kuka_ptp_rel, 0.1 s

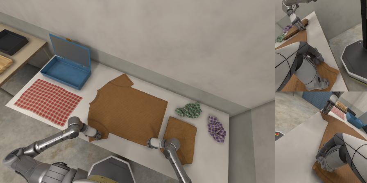R joints 15 48 -29 127 79 -77 -36, 426 -187 836, -9 3 -100, 0 100 3, 0, tips 20 54 129, 26 60 135, 6 59 134, -11 56 132. L joints -13 58 -12 140 79 -71 -41, 316 276 834, -7 -4 -100, -13 99 -3, 53, tips 13 -16 134, 25 -85 136, 7 -86 135, -11 -86 131. Torso joints 754. Base. Camera 229 21 1982, 48 6 -87, 35 -93 14

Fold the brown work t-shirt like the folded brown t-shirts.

L: PTP_REL {A1 -0.01, A2 -0.24, A3 -0.36, A4 -0.28, A5 -0.36, A6 0.11, A7 -0.24}
L: GRIP(53.3)
